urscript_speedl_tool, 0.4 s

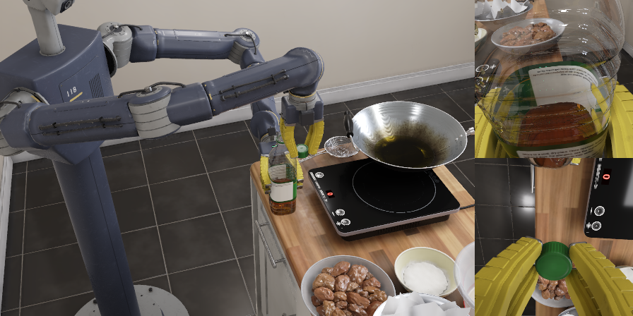R 117 895 1159, 0 100 0, 98 0 19, 24. L 79 1096 1256, 16 24 -96, -99 0 -17, 72. Camera 2097, -3 62 79, 100 5 0

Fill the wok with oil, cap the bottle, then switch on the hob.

speedl(in_tool([0.193, -0.020, -0.043, 0.00, -0.01, -1.68]), a=5) # right
rq_move(255) # right
speedl(in_tool([0.000, 0.000, 0.000, 0.00, 0.00, 0.00]), a=5) # left
rq_move(109) # left
